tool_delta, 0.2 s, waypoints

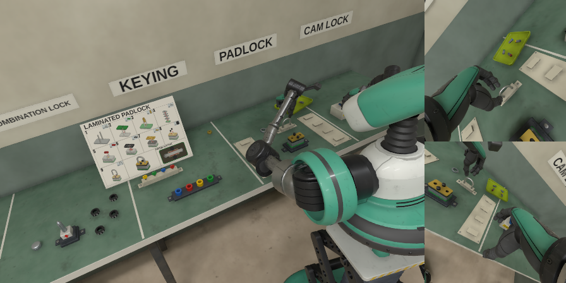R 517 680 955, 1 100 0, -40 0 92, 82, tips 15 -2 124, 24 95 125, 7 95 125, -10 40 66, -22 39 59. L 273 732 1074, 1 100 1, 12 0 -99, 21, tips 15 -29 124, 24 -65 125, 6 -65 125, -10 -40 66, -21 -39 59. Camera 1701, -8 62 78, 99 13 0

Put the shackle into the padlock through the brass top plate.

R500500500500500500501t500500500i500500500m500500500r500500500l501501499 L500489500500499482500t500500500i500499500m500500500r500500500l500500500
